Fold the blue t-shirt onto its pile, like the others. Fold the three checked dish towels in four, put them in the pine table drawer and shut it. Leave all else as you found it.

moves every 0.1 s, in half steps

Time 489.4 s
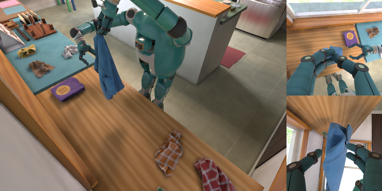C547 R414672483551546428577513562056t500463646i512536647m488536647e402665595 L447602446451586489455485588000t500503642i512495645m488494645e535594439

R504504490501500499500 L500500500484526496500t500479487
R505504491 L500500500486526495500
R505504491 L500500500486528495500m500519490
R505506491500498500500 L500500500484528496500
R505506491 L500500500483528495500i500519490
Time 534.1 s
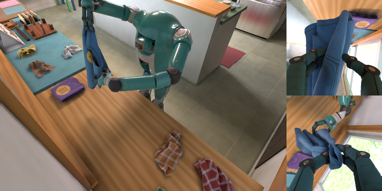C547 R428607466499582442497442418000t500495642i512509645m488507645e413609553 L431675452445537575423511438035t500526645i512474646m488474646e536652423

Lt500491498i500506498m500506498
Lt500497500i500504500m500504500
Lt500497500i500502500
Lt500487496i500510498m500510498
Lt500475489i500519493m500519493
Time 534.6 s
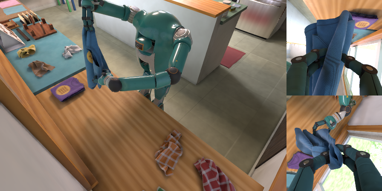C547 R428607466499582442497442418000t500495642i512509645m488507645e413609553 L431675452445537575423511438021t500518644i512480645m488480646e536652423

Lt500474487i500521492m500522491
Lt500482491i500517494m500517494
Lt500488495m500513496
Li500512496
Lt500486493i500514495m500514494
Lt500485492i500515494m500515493
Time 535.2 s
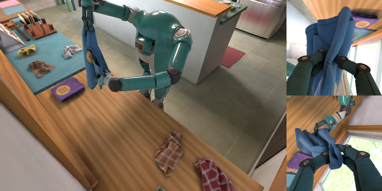C547 R428607466499582442497442418000t500495642i512509645m488507645e413609553 L431675452445537575423511438000t500503639i512492643m488492643e536652423

Lm500516493
Lt500484491i500515493
Li500516493
Lt500483490m500517492
Li500516492
Li500516492m500518492
Lt500482490
Li500517492
Lm500518491
Lt500482489i500518491m500519490
Lt500481488
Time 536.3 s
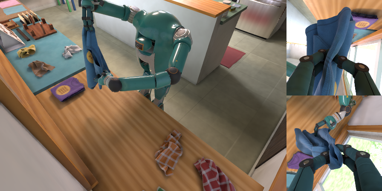C547 R428607466499582442497442418000t500495642i512509645m488507645e413609553 L431675452445537575423511438000t500503641i512493645m488492645e536652423

L501498499499498499500
R499508504500506497500 L511490491493496499500
R497514506500512494500 L522478482486496498500e528458491
R496518507500516494500 L528472477481494496500e532450489
R495518509500516494500 L528470477480494495500
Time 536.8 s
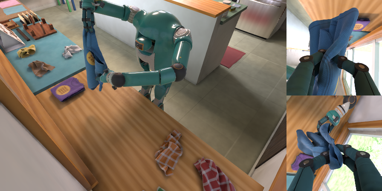C547 R427610468496581442488442419000t500495642i512509645m488507645e412610555 L436670448443546568425505434000t500502641i512493645m488492645e541645422

R495522509500516492500 L528476479480494495500
R496516507500516492500 L525470479481494496500
R496516507501516493500 L526468481481496496500
R496518510501516493500 L528468482480496495500
R496518510500516492500 L526468484480494495500
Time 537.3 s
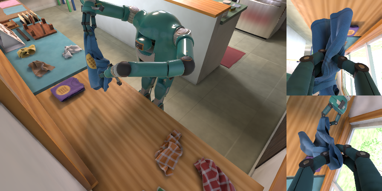C547 R426615470493582443471444422000t500495642i512509645m488507645e409613558 L443663442442560555429496430000t500502641i512493645m488492645e549634420

R496516510500514492500 L526466484481494496500
R496516510500514494500 L525466485479494496500
R496516510500514494500 L525464485476494496500
R496516510498514493500 L526462486476492496500
R495516511498514493500 L527462489476492496500
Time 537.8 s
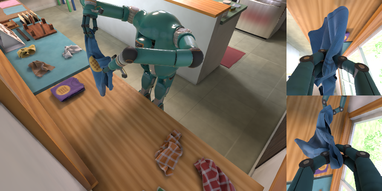C547 R425619472491582443459445427000t500495642i512509645m488507645e407616561 L449654438441570539433484427000t500502641i512493644m488492645e557622422

R495516511500516494500 L527462489476492496500
R496516510500516494500 L527462489474492495500
R496516510500514494500 L527460492473492497500
R496516513498514493500 L528460493474492498500
R496516513498514493500 L528460493476492496500
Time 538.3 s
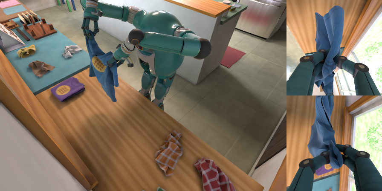C547 R424624476488582444445447435000t500495642i512509645m488507645e405618564 L457643435441579515439467428000t500502641i512494644m488492645e564612425

R496516513500514494500 L528458493476492496500
R498516511500514494500 L528456496476494496500
R496516513498514493500 L528456496476492496500
R496516513498514493500 L527456498474492495500
R496514513498514496500 L525460499476494496500
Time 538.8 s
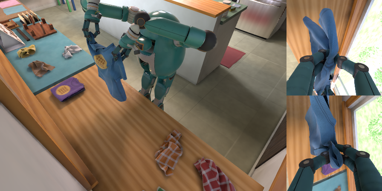C547 R423628479485582444433450444000t500495642i512509645m488507645e404620568 L465631433443582491442453434000t500502641i512494644m488492645e568605428

R497508509500508497500 L516474501486496498500
hold
hold
L499500499500500500500
L500500500
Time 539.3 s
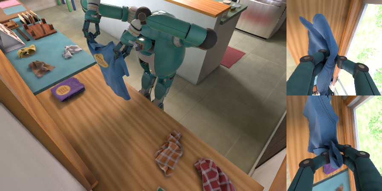C547 R422629480485582445432451446000t500495642i512509645m488507645e403620569 L466629433444582487443451435000t500502641i512494644m488492645e569603429

hold
hold
hold
hold
hold
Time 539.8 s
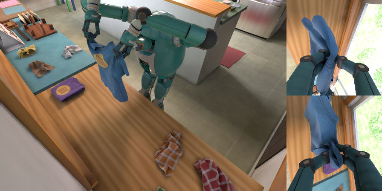C547 R422629480485582445432451446000t500495642i512509645m488507645e403620569 L466629433444582487443451435000t500502641i512494644m488492645e569603429

hold
hold
hold
hold
hold
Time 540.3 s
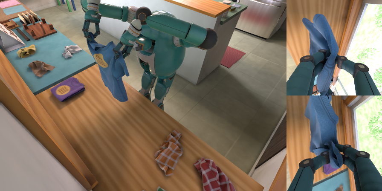C547 R422629480485582445432451446000t500495642i512509645m488507645e403620569 L466629433444582487443451435000t500502641i512494644m488492645e569603429

hold
hold
hold
Lm500520490
hold
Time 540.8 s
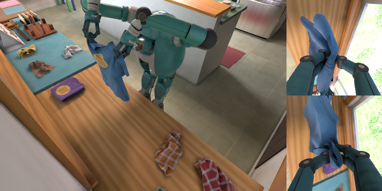C547 R422629480485582445432451446000t500495642i512509645m488507645e403620569 L466629433444582487443451435000t500502641i512494644m488492645e569603429

hold
hold
hold
hold
Li500517491
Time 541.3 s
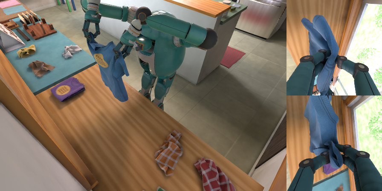C547 R422629480485582445432451446000t500495642i512509645m488507645e403620569 L466629433444582487443451435000t500502641i512494644m488492645e569603429

hold
hold
hold
hold
hold
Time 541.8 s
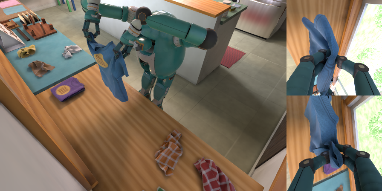C547 R422629480485582445432451446000t500495642i512509645m488507645e403620569 L466629433444582487443451435000t500502641i512494645m488492645e569603429

hold
B498501500
B490506500
B479514500
B469522501
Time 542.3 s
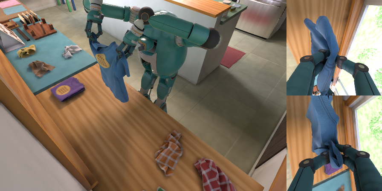C547 R428630481485582445432451446000t500495642i512509645m488507645e408621570 L472630434444582487442451435000t500502641i512494645m488492645e574603430

B461528501
B455531501
B453532501
B454531501
B459528500
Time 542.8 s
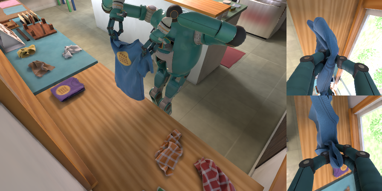C547 R459629485485582445432451445000t500495642i512509645m488507645e437620574 L503629439444582487443451434000t500502641i512494645m488492645e603603435

B466523500
B475517500
L493502499500500500500 B486509500
hold
hold
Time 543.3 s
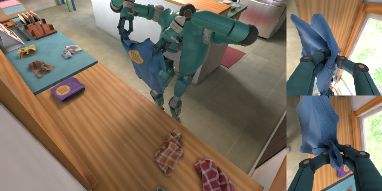C547 R470629487485582445432451446000t500495642i512509645m488507645e451620576 L514629441443581487443450434000t500502641i512494645m488492645e617603437

hold
hold
hold
hold
hold
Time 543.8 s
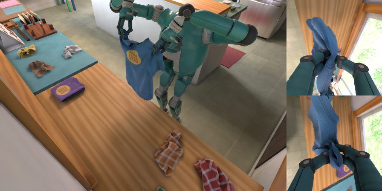C547 R470629487485582445432451446000t500495642i512509645m488507645e450620576 L514629441444582487443450434000t500502641i512494645m488492645e617603437

hold
R500500500
hold
hold
hold
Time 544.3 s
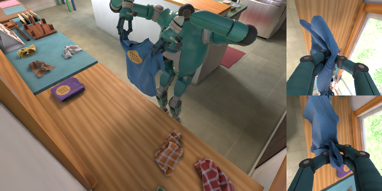C547 R470629487485582445432451445000t500495642i512509645m488507645e450620576 L514629441444582487443450434000t500502641i512494645m488492645e617603437

hold
hold
hold
hold
hold
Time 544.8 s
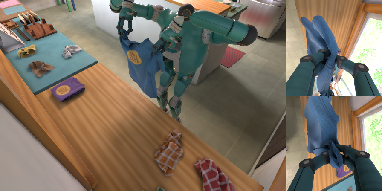C547 R470629487485582445432451445000t500495642i512509645m488507645e450620576 L514629441444582487443450434000t500502641i512494645m488492645e617603437

hold
hold
Li500518490
R505500510499500499500 L506500508501500501500
R515500539495498490500 L523500531507502501500
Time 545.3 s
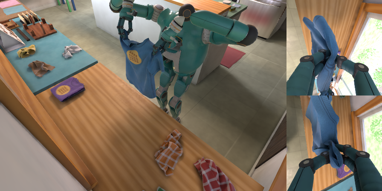C547 R470629489486582444432451446000t500495642i512509645m488507645e450621577 L515629442443581488443451434000t500502641i512494645m488492645e617603437

R526500566494494483500 L540500551513504501500
R532502574492494482500 L545502560516506501500
R530506570492494482500 L543504557517506502500
R526508560494494480500 L537508549517506502500
R520510549494494480500 L529508539517506502500
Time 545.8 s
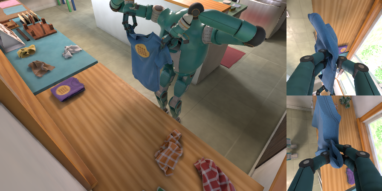C547 R478630507503578438427459445000t500495642i512509645m488507645e447626595 L525631457441581502441459430000t500502641i512494645m488492645e628605438

R514510538494494480500 L522508526516506501500
R509510525494494480500 L516510518516506501500
R505514513498496484500 L509514508511506500500
R502522504501496490500 L504520501508504497500
R500530500503496491500 L501530499508502497500
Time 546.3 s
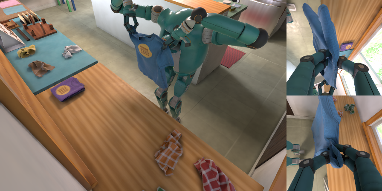C547 R481635511516575436424468443000t500495642i512509645m488507645e447633605 L528635461442580514438467429000t500502641i512494645m488492645e632608438

R500536500503496491500 L500536500508502497500
R500544503503496491500 L501544501507504496500
R500552503501498493500 L501550501507504496500e508510497
R501560501501498493500 L503558500508502497500e506508500
R500564500503496491500 L503564500507502498500e508516497
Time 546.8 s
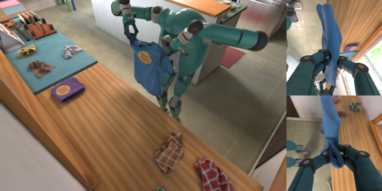C547 R481649511524575438424475440000t500495642i512509645m488507645e447641609 L529648461445581521435475428000t500502641i512494645m488492645e633611438

R500572500503496491500 L501572499507502498500
R499576501501498493500e506536525 L500576500507502496500
R499582501503498491500e506540525 L499584499507502496500
R499584501503496491500e508544521 L500586500507504498500
R500590500500496492500e509548520 L501590499507504498500
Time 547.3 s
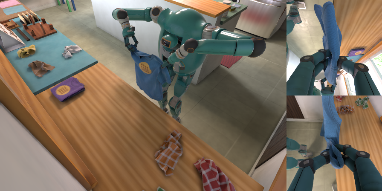C547 R481671512532574440424482437000t500495642i512509645m488507645e448652615 L529671461448580528432481429000t500502641i512494645m488492645e633617435

R500582500501498493500 L501582499506502497500
R500548500 L501548499
L500510500500500500500
hold
hold
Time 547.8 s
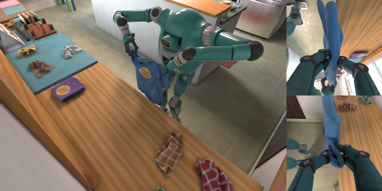C547 R481679512534573441424484437000t500495642i512509645m488507645e450658617 L529679461449581530432483429000t500502641i512494645m488492645e631621433

hold
hold
hold
hold
E500504
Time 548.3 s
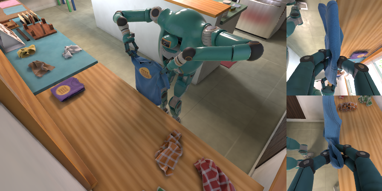C547 R481679512534573441424484437000t500495642i512509645m488507645e449658617 L529679461449581530432483429000t500502641i512494645m488492645e631621433

E500523
E500554
E500587
E500610
E500616
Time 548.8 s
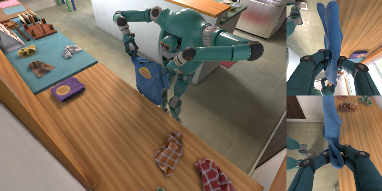C547 R481679512534573441424484437000t500495642i512509645m488507645e449658617 L529679461449581530432483429000t500502641i512494645m488492645e631621433

E500603
E500574
hold
hold
hold
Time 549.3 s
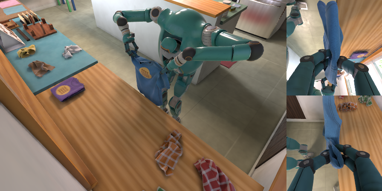C547 R481679512534573441424484437000t500495642i512509645m488507645e449658617 L529679461449581530432483429000t500502641i512494645m488492645e631621433

hold
hold
hold
hold
hold
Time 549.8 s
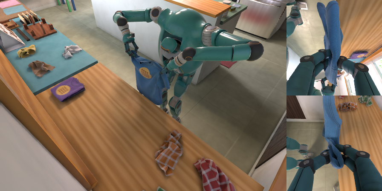C547 R481679512534573441424484437000t500495642i512509645m488507645e449658617 L529679461449581530432483429000t500502641i512494645m488492645e631621433

hold
hold
hold
hold
hold
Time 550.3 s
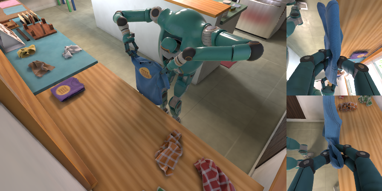C547 R481679512534573441424484437000t500495642i512509645m488507645e449658617 L529679461449581530432483429000t500502641i512494645m488492645e631621433

hold
hold
hold
hold
Lt500482489
hold
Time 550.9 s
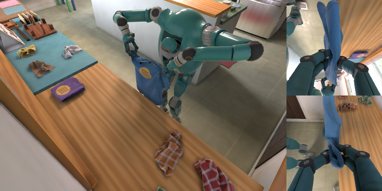C547 R481679512534573441424484437000t500495642i512509645m488507645e449658617 L529679461449581530432483429000t500501641i512494645m488492645e631621433

hold
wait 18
R497526500503498497500 L500526497503502497500
R494550497507496496500 L497552494504502493500
R490560493508496494500 L494562492504502490500e473516488
R488558492507498496500 L491558489503502491500
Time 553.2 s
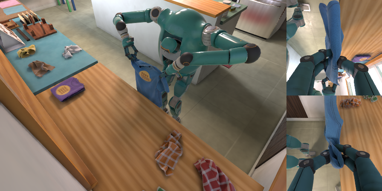C547 R480688511537574445425489435000t500495642i512509645m488507645e450662616 L528688460453582533430488429000t500501641i512494645m488492645e627624431

R487556490507498496500 L488556486504502493500
R484556488507498496500 L488558486505502491500
R481554485507496496500 L485554483503502491500
R481552482507496496500 L484550482503502491500
R481550482507498496500 L483548481503502491500
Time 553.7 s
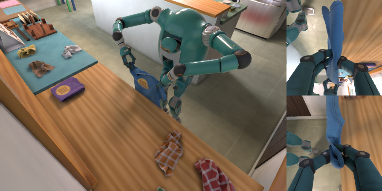C547 R476703507543576451427497432000t500495642i512509645m488507645e451670610 L525703456460584537428496431000t500501641i512494645m488492645e618631428

R478548482507498496500 L481548479504502493500
R477544481508496497500 L477546478504502493500
R475544477510496495500 L475544477505502491500
R470542471510498495500 L471542472505504491500
R465542470510498495500 L468542467505504491500
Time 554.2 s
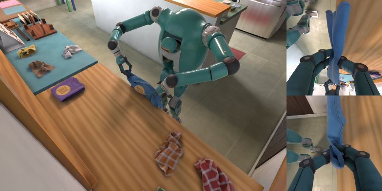C547 R469716502548577458429506430000t500495642i512509645m488507645e452676600 L518716450468585542426506433000t500501641i512494645m488492645e607640427

R462540464508496497500 L461540463505502491500
R459540461510496495500 L458540460504502490500
R455538457510496495500 L455538457504502490500
R451536456510496498500 L453534453504502493500
R451534453510498498500 L452534452504502493500
